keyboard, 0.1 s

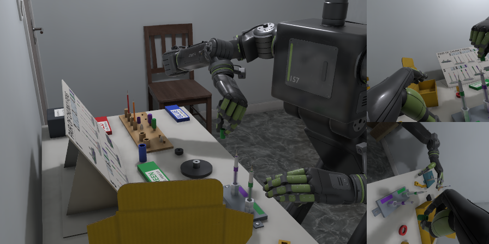R 101 407 889, -36 87 -33, 62 -4 -78, 2, tips 15 35 125, 16 59 125, 6 44 68, -10 40 61, -20 39 56. L 219 478 697, -72 61 32, 69 66 30, 96, tips 15 12 123, 21 -106 124, 4 -106 125, -13 -107 122, -28 -104 102. Base. Camera 600, 0 40 92, 100 1 0

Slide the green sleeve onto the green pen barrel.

R> d13 r4 s21 x2
